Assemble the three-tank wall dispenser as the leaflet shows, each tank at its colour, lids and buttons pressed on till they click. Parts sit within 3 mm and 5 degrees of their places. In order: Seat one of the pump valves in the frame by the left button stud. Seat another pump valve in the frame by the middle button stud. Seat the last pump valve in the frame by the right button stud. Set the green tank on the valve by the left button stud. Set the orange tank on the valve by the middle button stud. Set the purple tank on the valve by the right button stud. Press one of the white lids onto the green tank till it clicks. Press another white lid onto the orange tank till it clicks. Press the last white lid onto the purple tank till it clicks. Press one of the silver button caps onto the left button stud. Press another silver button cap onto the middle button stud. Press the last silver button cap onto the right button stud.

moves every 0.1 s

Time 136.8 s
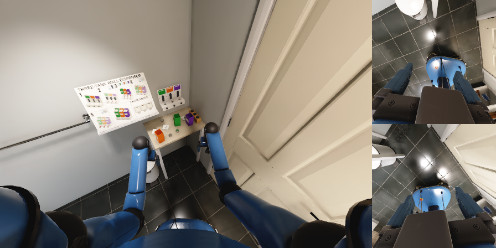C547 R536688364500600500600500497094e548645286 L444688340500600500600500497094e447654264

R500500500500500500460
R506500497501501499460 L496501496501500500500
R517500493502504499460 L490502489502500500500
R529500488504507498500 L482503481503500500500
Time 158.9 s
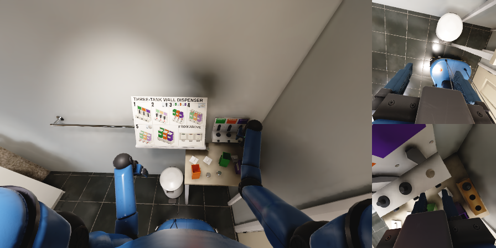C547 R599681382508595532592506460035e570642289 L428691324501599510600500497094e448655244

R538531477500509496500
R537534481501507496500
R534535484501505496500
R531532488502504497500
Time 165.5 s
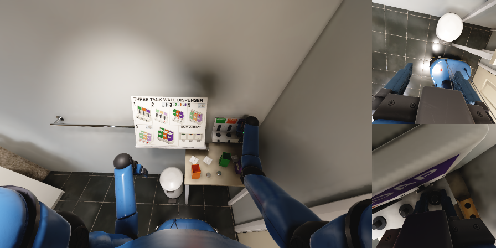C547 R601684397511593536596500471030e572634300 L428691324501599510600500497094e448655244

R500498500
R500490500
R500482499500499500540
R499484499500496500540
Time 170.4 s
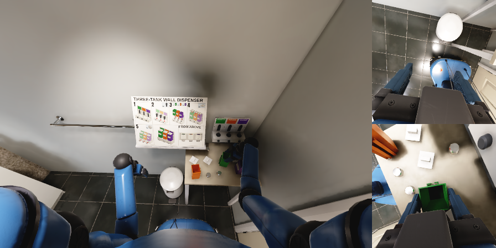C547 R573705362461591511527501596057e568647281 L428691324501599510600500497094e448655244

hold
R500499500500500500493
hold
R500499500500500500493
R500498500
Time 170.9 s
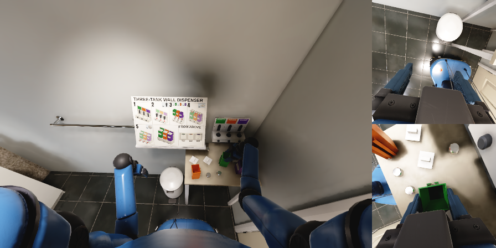C547 R573705362461591511527501596057e568647280 L428691324501599510600500497094e448655244

R500491500500501500500
R500482500500503499500
R499475501500509498500
R498470503499515498500
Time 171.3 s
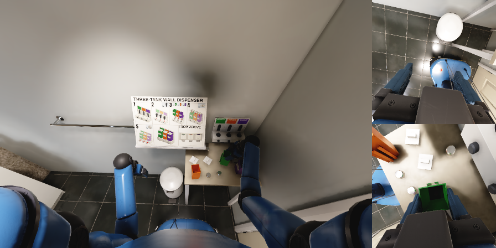C547 R573698362463592513534500594057e567647279 L428691324501599510600500497094e448655244

R497468505499517499500
R496468507499518499500
R495468509500519499500
R494467511500519500500
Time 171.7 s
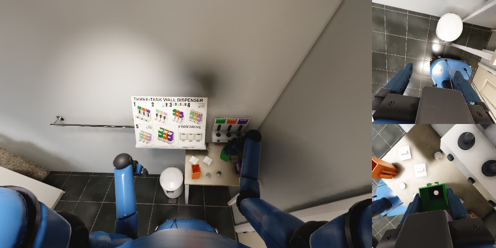C547 R571684365470593522559500581057e566648278 L428691324501599510600500497094e448655244

R494467511500518501500
R494468513500518501500
R493468514500519501500
R493468516501519501500
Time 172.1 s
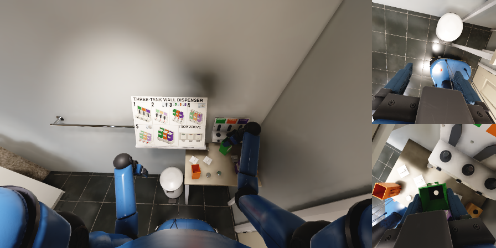C547 R568669371477593530579501561057e564646282 L428691324501599510600500497094e448655244

R493469519501519501500
R493470520500519500500
R493470522501518500500
R493470524501518500500
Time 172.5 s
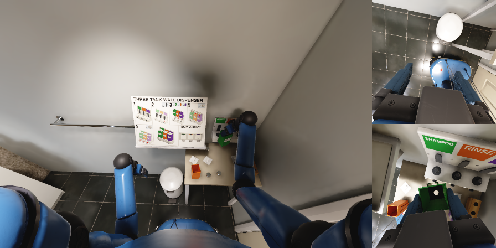C547 R565656380486592536593500535057e563642291 L428691324501599510600500497094e448655244

R494470526501519500500
R495471527501518499500
R495474524501516500500
R496478521501514500500
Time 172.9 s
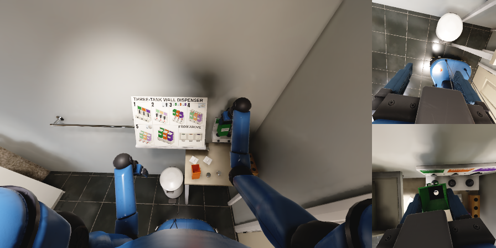C547 R563643391497592539600500509057e560634302 L428692324501599510600500497094e448655244

R497484515501511500500
R498489510501507500500
R500494504
hold
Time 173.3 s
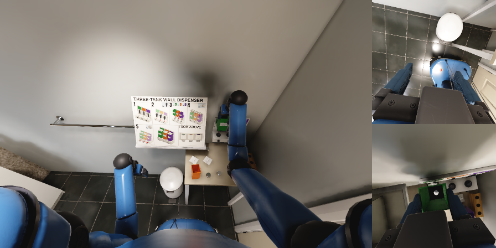C547 R562638396501591540600500497057e558630307 L428692324501599510600500497094e448655244

hold
R500500500
R500500501
R500504505
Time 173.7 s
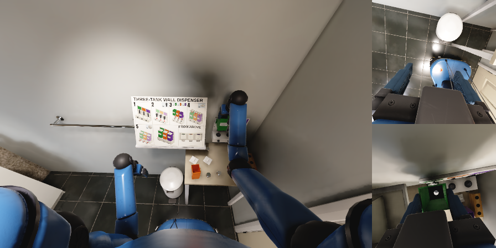C547 R562638396501591541600500497057e558630307 L428691324501599510600500497094e448655244

R500509508500501501500
R500515506
R500519501
R500524501
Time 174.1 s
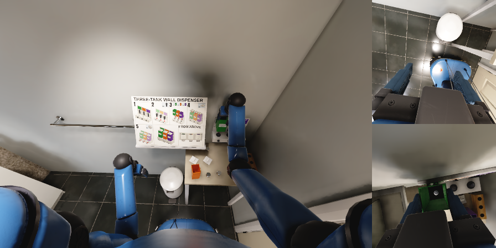C547 R562645399501592540600501497057e558631306 L428691324501599510600500497094e448655244

R500527501
R500528500
R500526500
R500521500
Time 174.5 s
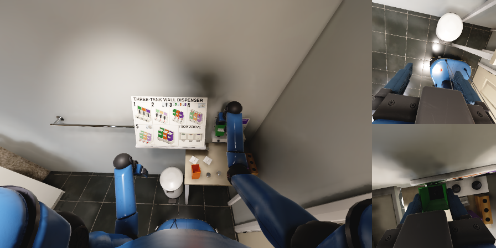C547 R562657398501591540600501496057e558635301 L428691324501599510600500497094e448655244

R500514499
R500507499
hold
R500501500
hold
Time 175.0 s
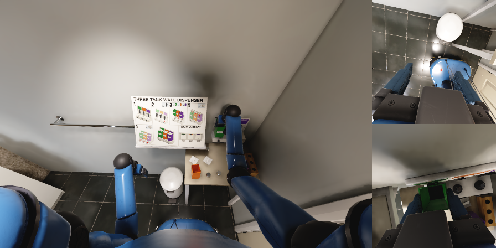C547 R562660398501591541600501496057e558636300 L428691324501599510600500497094e448655244

R500501500500500500510
hold
hold
hold
hold
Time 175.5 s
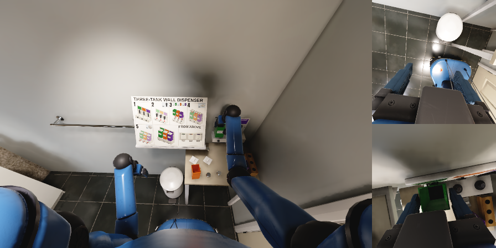C547 R562661398501591541600501496067e558636300 L428691324501599510600500497094e448655244

hold
R500497500
R500488497
R500480494500500500516
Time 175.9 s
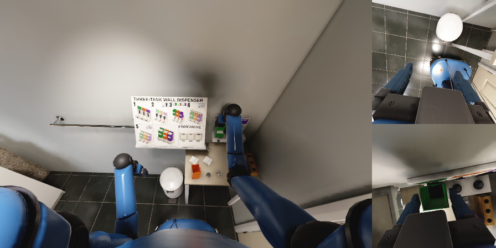C547 R562657397501591541600501496067e558636300 L428691324501599510600500497094e448655244

R500481493499503500500
R500486492499508501500
R498493486499512501500
R497499479499516500500
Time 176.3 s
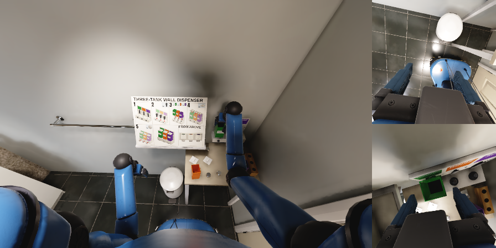C547 R561652392506592539598501482083e557636300 L428692324501599510600500497094e448655244

R496504473500517500500
R496509467501517501500
R495513462501518501500
R494516459501518500500
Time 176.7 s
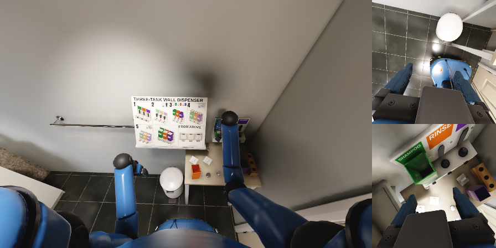C547 R559657377516591538590503456083e554644289 L428691324501599510600500497094e448655244

R493519458502517501500
R492521457502517501500
R490522458501517501500
R488523459500517502500
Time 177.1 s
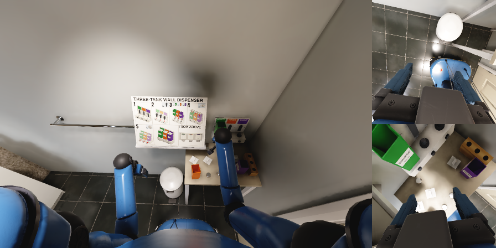C547 R555666358524591535575506434083e552651270 L428691324501599510600500497094e448655244

R486523462499518502500
R483524466499518501500
R478524471499518501500
R474524476498517501500
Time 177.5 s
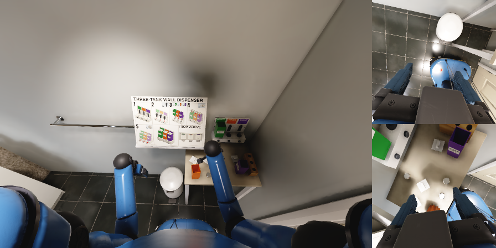C547 R547677344531591526554506416083e551654258 L428691324501599510600500497094e448655244

R470524482498517500500
R465525487498518500500
R461524492498518499500
R459523496498517499500
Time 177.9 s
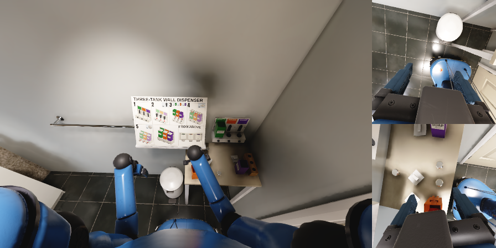C547 R531688338538591514529503404083e547653261 L428691324500599510600500497094e448655244

R463520499498515500500
R468516501498512500500
R477511502498509500500
R486507501499506500500
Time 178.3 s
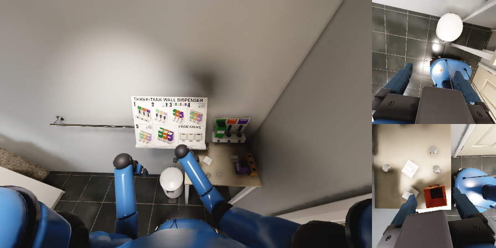C547 R519694339541591505513500401083e539650269 L429692324501599510600500497094e449655244

R494503500
R498500500
R500499500500500501500
hold
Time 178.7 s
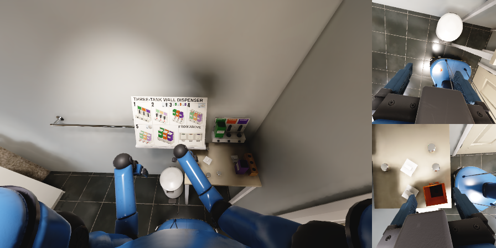C547 R517695339540591504511500401083e538650270 L428691324501599510600500497094e448655244

R500502500
R500510500
R501518500
R501522500
